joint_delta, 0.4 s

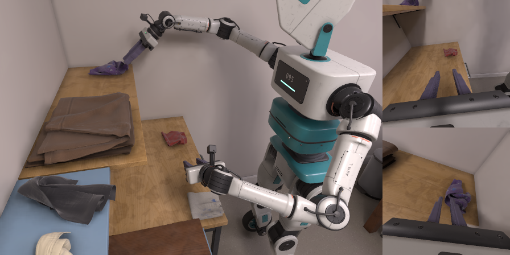R joints 115 48 -107 62 -87 52 4, 738 -409 1196, 74 2 -67, 14 -98 13, 24. L joints 35 35 -36 88 -81 64 -62, 514 58 936, 12 -87 -47, -99 -14 0, 41. Torso joints 403. Base. Camera 677 756 1575, -18 -81 -55, -98 20 3

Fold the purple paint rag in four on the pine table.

R481521498538471434616500 B500500500
